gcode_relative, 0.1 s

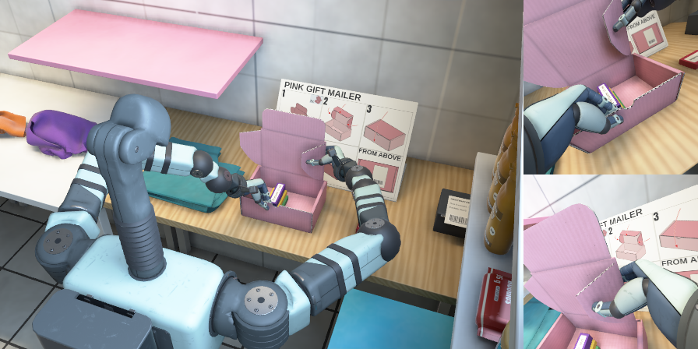R 708 -120 965, 12 92 -37, 99 -13 0, 26, tips 12 11 105, 17 51 106, 4 50 106, -11 51 102. L 569 -27 865, 0 -48 -88, -100 0 0, 0, tips 14 -32 104, 18 -42 105, 3 -42 105, -10 -42 102. Base. Camera -438 -436 1920, 70 29 -65, 36 -93 -3

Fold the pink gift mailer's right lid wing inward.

T1 G91 G1 X-0.3 Y0.7 Z0.0 A0.0 B0.0 C0.0 S24.4
T1 M100 (index) 0.0 -2.2 -0.5
T1 M100 (ring) 0.0 1.8 0.1
